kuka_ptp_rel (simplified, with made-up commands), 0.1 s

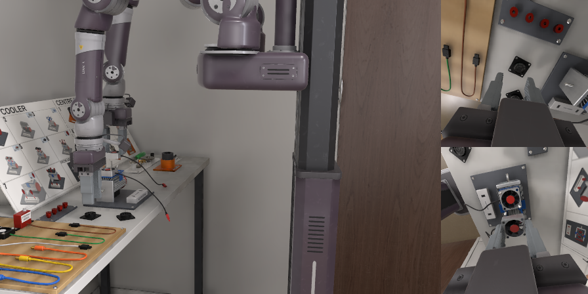R joints -19 64 2 105 -1 9 -65, 422 -63 903, 1 0 -100, 100 -7 1, 39. L joints -10 64 30 81 -3 6 16, 414 126 819, -1 1 -100, 4 -100 -1, 42. Torso joints 862. Base. Camera -41 1166 1159, 12 -97 -19, -99 -12 1

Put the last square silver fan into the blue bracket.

R: GRIP(33.4)
